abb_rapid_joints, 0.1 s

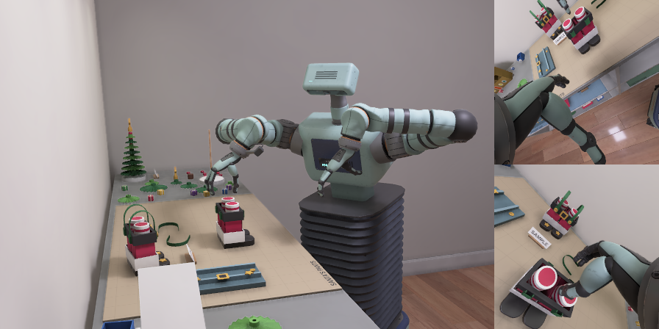R joints 111 38 -70 72 108 -132 144, 672 -114 170, -1 -1 -100, 71 -70 0, 53, tips 12 7 104, 18 72 105, 3 73 105. L joints 110 79 -72 116 129 -91 61, 489 177 176, -31 10 -95, -81 49 32, 81, tips 12 31 89, 18 -110 89, 4 -111 91. Torso joints 123. Base. Camera 1794 773 539, -80 -57 -20, -57 82 -3
T_ROB_R: MoveAbsJ [110.9,38.5,-70.3,72.1,107.5,-131.8,143.7], vmax, fine, tool0;
T_ROB_R: g_MoveTo 53.1;
T_ROB_R: Set_thumb [12.4,6.5,104.4];
T_ROB_R: Set_index [18.0,71.9,105.4];
T_ROB_R: Set_middle [3.0,72.6,105.4];
T_ROB_L: MoveAbsJ [110.1,79.3,-71.9,115.5,129.3,-91.2,60.9], vmax, fine, tool0;
T_ROB_L: g_MoveTo 80.6;
T_ROB_L: Set_thumb [12.5,31.3,89.1];
T_ROB_L: Set_index [17.7,-110.1,89.5];
T_ROB_L: Set_middle [3.9,-111.4,90.6];
Set_torso [123.2];
Set_base [0.0,0.0,0.0];

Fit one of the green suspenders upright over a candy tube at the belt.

T_ROB_R: g_MoveTo 53.5;
T_ROB_R: Set_thumb [12.5,6.6,104.4];
T_ROB_R: Set_index [18.0,72.1,105.4];
T_ROB_R: Set_middle [3.0,72.8,105.4];
T_ROB_L: Set_thumb [12.7,31.1,89.0];
T_ROB_L: Set_index [17.8,-109.8,90.3];
T_ROB_L: Set_middle [3.9,-111.2,90.7];
Set_base [3.4,13.2,-3.9];
